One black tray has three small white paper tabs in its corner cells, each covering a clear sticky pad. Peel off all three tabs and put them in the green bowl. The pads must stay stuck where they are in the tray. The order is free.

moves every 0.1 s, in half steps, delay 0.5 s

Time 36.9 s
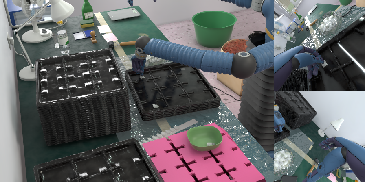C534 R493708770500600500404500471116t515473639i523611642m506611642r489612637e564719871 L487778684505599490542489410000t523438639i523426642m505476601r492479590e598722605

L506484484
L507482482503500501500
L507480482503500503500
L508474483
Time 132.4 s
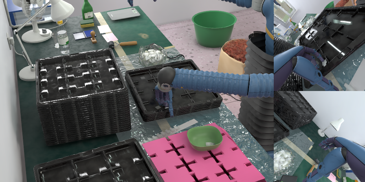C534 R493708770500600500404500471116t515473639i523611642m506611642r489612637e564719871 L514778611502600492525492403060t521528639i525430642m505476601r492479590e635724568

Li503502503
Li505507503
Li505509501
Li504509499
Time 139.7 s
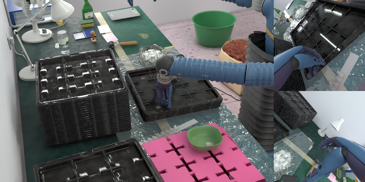C534 R493708770500600500404500471116t515473639i523611642m506611642r489612637e564719871 L517773605509594467524466409000t524440641i523427643m505476601r492479590e633714570

Lt498494496i502517497
hold
hold
hold
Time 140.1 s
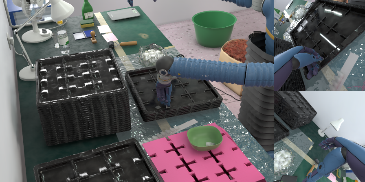C534 R493708770500600500404500471116t515473639i523611642m506611642r489612637e564719871 L517773605509594467523466409000t527421633i520419643m505476601r492479590e633714570

hold
L501496502
hold
hold
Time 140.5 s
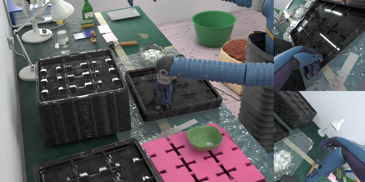C534 R493708770500600500404500471116t515473639i523611642m506611642r489612637e564719871 L517773605509594467523466409000t530420632i520421643m505476601r492479590e633714570

L503498501
hold
hold
hold
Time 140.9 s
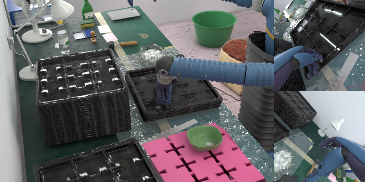C534 R493708770500600500404500471116t515473639i523611642m506611642r489612637e564719871 L516773605509594467523466409000t530421632i520424642m505476601r492479590e633714571

hold
hold
hold
L502494499
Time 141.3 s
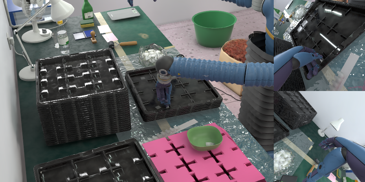C534 R493708770500600500404500471116t515473639i523611642m506611642r489612637e564719871 L516773605509594467523466409000t530421632i520424642m505476601r492479590e633714571

L501492502
L502486504503500501500
L502484504505500502500
L502480499508500503500
L501478497512500503500
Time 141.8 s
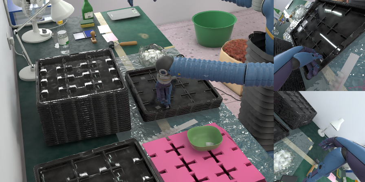C534 R493708770500600500404500471116t515473639i523611642m506611642r489612637e564719871 L516773605509594467523466409000t530421632i520424642m505476601r492479590e633714571

L503476497517500503500
L505476496517500503500
L505484496512500503500
hold
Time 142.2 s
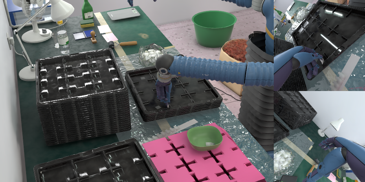C534 R493708770500600500404500471116t515473639i523611642m506611642r489612637e564719871 L516770606507595470524469408000t530421632i520424642m505476601r492479590e633714570

hold
hold
hold
hold
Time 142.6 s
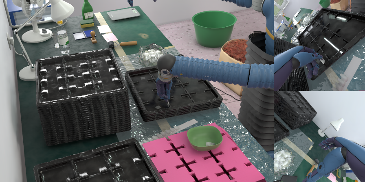C534 R493708770500600500404500471116t515473639i523611642m506611642r489612637e564719871 L516766606505598480524480405000t530421632i520424642m505476601r492479590e635716569

hold
L506482489
L513466475500498500500
L523452457501488502500e522484486
L532450444502478504500e544480476
L539452435504470505500e552488470
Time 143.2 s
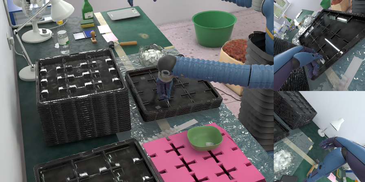C534 R493708770500600500404500471116t515473639i523611642m506611642r489612637e564719871 L516766606505598481524480405000t530421632i520424642m505476601r492479590e635716568

R504490498 L539454435504464505500e555486471
L540474437503462503500
L534474439502464505500
R501496502 L534478443502464505500
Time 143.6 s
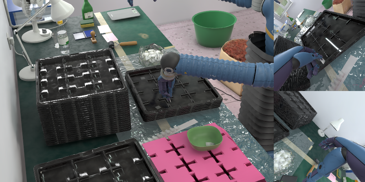C534 R493709770500600500404501470116t515473639i523611642m506611642r489612637e564719871 L520759598506598482532481407000t530421632i520424642m505476601r492479590e642713565

L536482447504464505500
L534484448504464505500e553498481
L534488448502464505500
L535490450502464505500
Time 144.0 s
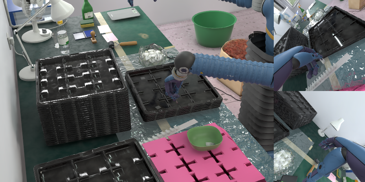C534 R493708770500600500404500471116t515473639i523611642m506611642r489612637e564719871 L528752584506599486556485419000t530421632i520424642m505476601r492479590e655711558

L533490451504464505500
L533492451504464505500
L533494451502464505500e545502489
L534496448502464505500e548500490
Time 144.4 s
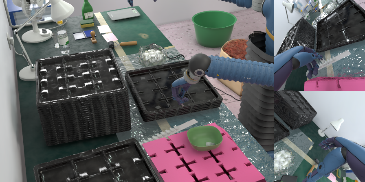C534 R493708770500600500404500470116t515473639i523611642m506611642r489612637e564719871 L535749573506599490576489436000t530421632i520424642m505476601r492479590e668710553

R503496501 L534498448502464505500
L535508445502464505500
L535512441502464505500
L538524437504464505500
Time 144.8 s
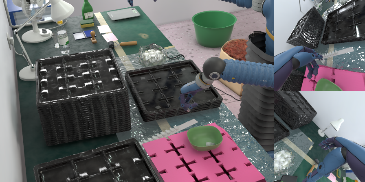C534 R493708770500600500404500471116t515473639i523611642m506611642r489612637e564719871 L541749562505600494591493458000t530421632i520424642m505476601r492479590e680711550

L538538437504468505500
L530550449502478504500e533514496
L521552464
L511542480498496501500
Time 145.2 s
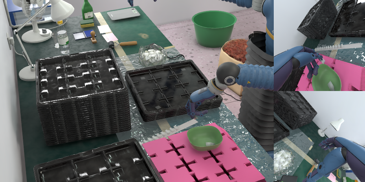C534 R493708770500600500404500471116t515473639i523611642m506611642r489612637e564719871 L548751550502600498599498484000t530421632i520424642m505476601r492479590e691713548

R500500504 L507532490
L502514499
hold
hold
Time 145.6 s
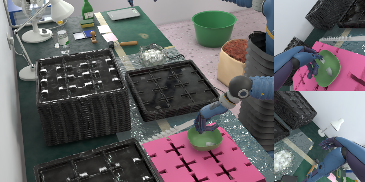C534 R493707770500600500404500471116t515473639i523611642m506611642r489612637e564719871 L554761539500600500600500500000t530421632i520424642m505476601r492479590e699716547

hold
hold
R501498502 L501496502
hold
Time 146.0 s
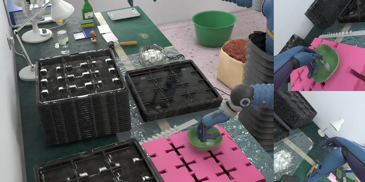C534 R493708770500600500404500470116t515473639i523611642m506611642r489612637e564719871 L555766538500600500600500501000t530421632i520424642m505476601r492479590e700717547

L502494504
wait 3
Lt490528509i500501500
Lt486536511i500501500
Lt483534509i500499500
Lt489528504
Lt500518502i500499500
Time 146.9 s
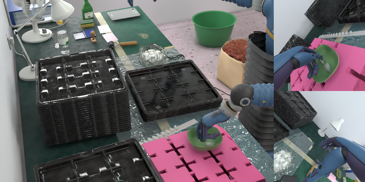C534 R493708770500600500404500471116t515473639i523611642m506611642r489612637e564719871 L555765538500600499600500501000t530421632i520424642m505476601r492479590e700717547

Lt505514502
Lt505510501
Lt503506501
Lt501504500
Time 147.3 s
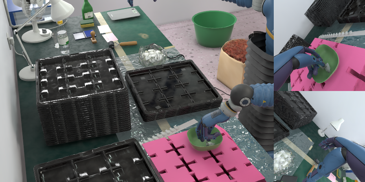C534 R493708770500600500404500471116t515473639i523611642m506611642r489612637e564719871 L555765538500600499600500501000t515454642i520425642m505477600r492479590e700717547

hold
hold
Lt500501500
hold
